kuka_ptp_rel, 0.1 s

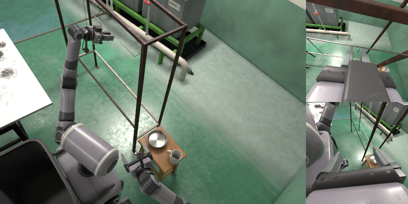R joints 98 37 -20 125 -67 89 19, 245 -94 1071, 28 83 -48, 96 -19 22, 94. L joints 131 47 -52 52 65 -98 -1, 494 483 1219, 89 0 -46, 0 -100 0, 24. Torso joints 118. Camera -24 -394 2037, 43 39 -81, 77 -62 11

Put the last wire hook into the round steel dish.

L: PTP_REL {A1 -0.06, A2 -0.03, A3 -0.01, A4 -0.11, A5 -0.01, A6 0.10, A7 -0.07}
